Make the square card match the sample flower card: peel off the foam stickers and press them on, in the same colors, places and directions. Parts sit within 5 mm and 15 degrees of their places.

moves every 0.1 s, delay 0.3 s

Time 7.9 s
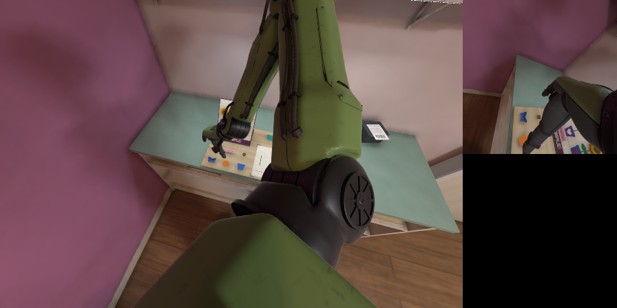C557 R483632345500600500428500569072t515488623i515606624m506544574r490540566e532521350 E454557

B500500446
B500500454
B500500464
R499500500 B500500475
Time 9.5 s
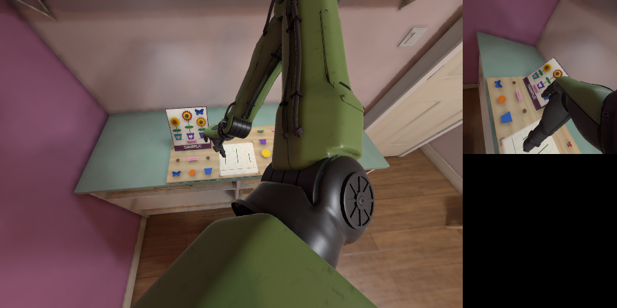C557 R484633347499600499429500571062t515494625i515598626m506544574r490540566e537523351 E454557

R532520529501510507500t500511500i500488500
R533520528503511507500t500510500i500489500
R533521528506511506500t500510500i500495500
R532522529508512504500t500504500
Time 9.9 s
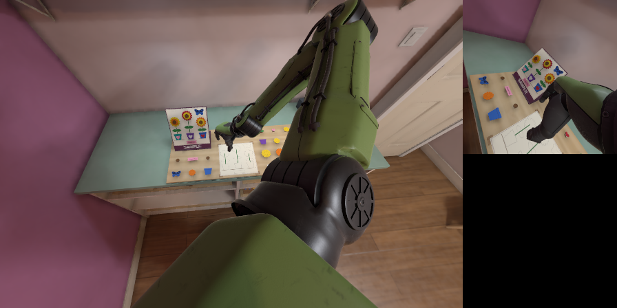C557 R494640358491600498437496578041t515508625i516583625m506544574r490540566e562538347 E454557

R531523530509512501500t500505499i500491499m500500499r500500499
R529524532509512499500t500501500i500497500m501500500r500499500
R527525533510512495500t500506499i500495499r500500499
R525525534509512492500t501515497i501488497m500500498r500500498
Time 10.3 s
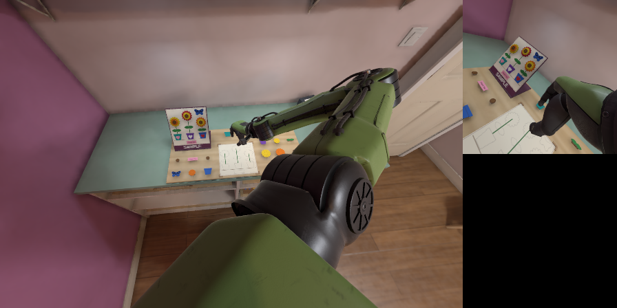C557 R507649371483598507452485586025t515519625i516574626m506543574r490540566e585562331 E454557

R524523533507511489500t500501500i500502500m500500501r500501500
R524522534505510487500i499505501r500500501
R523521534503510486500
R522520533501510486500
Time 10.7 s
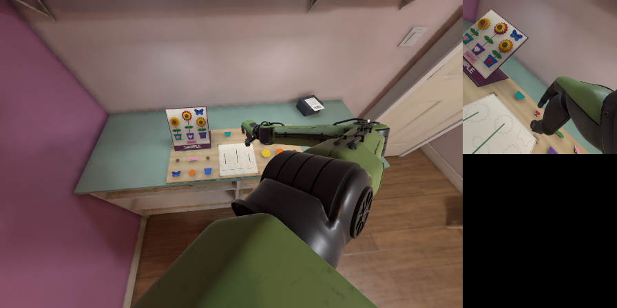C557 R520660385492597523466476591014t515526623i516566624m507543573r490540565e589586316 E454557

R522518532499510486500i500501500
R523516532497510486500
R523515530495510487500
R521514527494509489500
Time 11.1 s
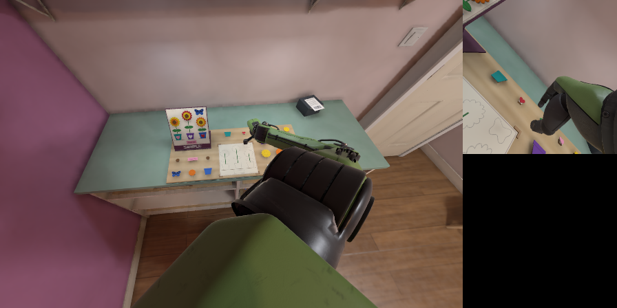C557 R531670399514595526475478594019t515523624i515571625m507543575r490540566e579603312 E454557

R517511521494507492500
R514507515495506495500
R509502508
hold
